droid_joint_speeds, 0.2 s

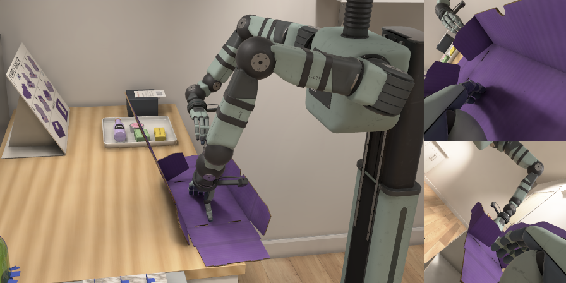R joints 101 71 18 86 -29 -65 -116, 363 -319 849, 5 55 -83, 7 83 55, 55, tips 13 6 104, 17 73 105, 3 74 105, -11 74 102. L joints 109 -8 0 96 -39 -4 -76, 429 29 799, 0 0 -100, -2 100 0, 81, tips 12 31 89, 18 -110 90, 3 -111 90, -11 -111 88. Torso joints 743. Base. Camera 701 1270 1530, -21 -90 -39, -98 21 3

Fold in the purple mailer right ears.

[-1.06, 0.13, 0.98, -0.35, -0.37, -0.31, 0.24, 0.32, 0.000, 0.000, 0.000, 0.000, 0.000, 0.000, 0.000, 0.000, 0.000, 0.000, 0.000, 0.000, 0.00, 0.00, 0.00, 0.00, 0.00, 0.00, 0.00, 0.00, 0.000, 0.000, 0.000, 0.000, 0.000, 0.000, 0.000, 0.000, 0.000, 0.000, 0.000, 0.000, 0.000, 0.000, 0.000, 0.00]
